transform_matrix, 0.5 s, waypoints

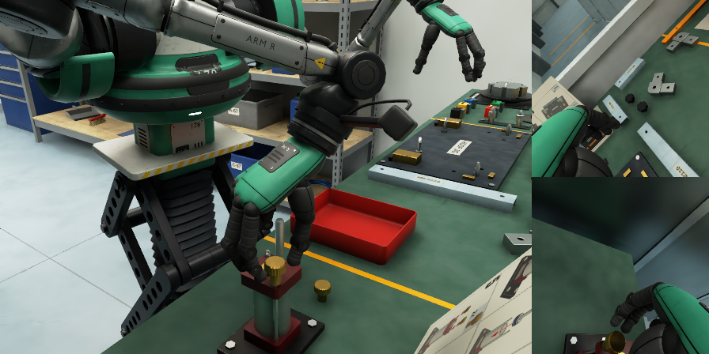R 461 -159 147, 1 1 -100, -27 -96 -1, 32, tips 15 23 125, 24 69 125, 6 70 125, -10 40 66, -21 39 60. L 315 448 258, 1 0 -100, -100 0 -1, 96, tips 15 12 123, 21 -106 124, 4 -106 125, -12 -107 122, -28 -104 102. Base. Camera 777 -443 435, -69 60 -40, 66 75 -2
right matrix: 0.962 -0.274 0.015 0.461 -0.274 -0.962 0.006 -0.159 0.012 -0.010 -1.000 0.147; gripper: 0.032; thumb: 0.015 0.023 0.125; index: 0.024 0.069 0.125; middle: 0.006 0.070 0.125; ring: -0.010 0.040 0.066; little: -0.021 0.039 0.060
left matrix: -0.003 -1.000 0.007 0.315 -1.000 0.003 0.003 0.448 -0.003 -0.007 -1.000 0.258; gripper: 0.096; thumb: 0.015 0.012 0.123; index: 0.021 -0.106 0.124; middle: 0.004 -0.106 0.125; ring: -0.012 -0.107 0.122; little: -0.028 -0.104 0.102
base: 0.000 0.000 0.000

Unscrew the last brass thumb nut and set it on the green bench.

right matrix: 0.927 -0.376 0.007 0.461 -0.376 -0.927 0.004 -0.159 0.005 -0.006 -1.000 0.147; gripper: 0.030; thumb: 0.015 0.025 0.125; index: 0.024 0.068 0.125; middle: 0.006 0.069 0.125; ring: -0.010 0.041 0.065
left matrix: -0.003 -1.000 0.007 0.315 -1.000 0.003 0.003 0.447 -0.003 -0.007 -1.000 0.258
